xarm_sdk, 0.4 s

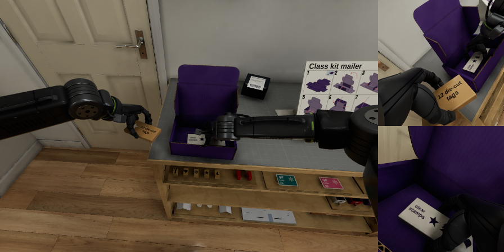R 557 -10 18, -2 22 -97, 100 7 0, 64, tips 12 1 104, 20 78 105, 6 77 105, -9 35 49, -18 34 44. L 480 199 138, -6 -17 -98, -95 32 0, 51, tips 13 -8 105, 19 -72 105, 5 -72 105, -9 -36 47, -18 -35 43. Base. Head 6 46. Camera 134 10 530, 69 7 -72, 11 -99 0
right.set_servo_cartesian([556.5, -10.1, 18.5, -179.8, -13.0, 94.0])
right.set_gripper_position(671)
right.move_thumb(12.2, 1.1, 104.4)
right.move_index(20.0, 77.7, 105.4)
right.move_middle(5.7, 76.9, 105.2)
right.move_ring(-8.6, 34.9, 48.8)
right.move_little(-18.1, 34.3, 43.8)
left.set_servo_cartesian([479.8, 199.2, 137.6, -179.9, -10.1, -108.9])
left.set_gripper_position(534)
left.move_thumb(12.9, -8.4, 104.6)
left.move_index(19.2, -71.7, 105.3)
left.move_middle(5.4, -71.6, 105.2)
left.move_ring(-8.7, -35.9, 46.9)
left.move_little(-18.3, -34.7, 42.7)
base.move(0.0, 0.0, 0.0)
head.move(6.0, 46.0)

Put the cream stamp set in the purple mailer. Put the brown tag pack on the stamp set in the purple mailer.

right.set_servo_cartesian([556.6, -10.4, 33.8, -179.8, -13.0, 94.0])
right.set_gripper_position(709)
right.move_thumb(12.2, -0.3, 104.3)
right.move_index(19.9, 78.6, 105.3)
right.move_middle(5.7, 79.2, 105.1)
right.move_ring(-8.6, 32.7, 53.3)
right.move_little(-18.3, 32.9, 47.0)
left.set_servo_cartesian([479.8, 199.3, 137.7, -179.9, -10.1, -108.9])
left.set_gripper_position(382)
left.move_thumb(13.4, -23.8, 102.8)
left.move_index(18.8, -64.5, 104.6)
left.move_middle(5.6, -62.5, 103.5)
left.move_ring(-9.0, -35.3, 46.7)
left.move_little(-17.9, -34.7, 42.6)
base.move(0.0, -0.1, 0.0)
